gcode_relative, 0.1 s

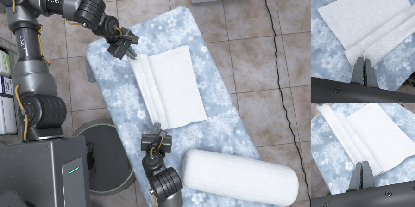R 402 179 946, 12 63 -77, 98 -18 1, 3. L 334 489 931, 35 -26 -90, -60 -80 0, 4. Camera 393 186 1872, 1 9 -100, 99 -11 0

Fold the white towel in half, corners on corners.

T1 G91 G1 X-20.7 Y-3.3 Z-8.0 A-0.2 B0.0 C3.4 S0.4
T2 G91 G1 X-16.8 Y0.4 Z-4.8 A0.1 B0.0 C-2.6 S0.0
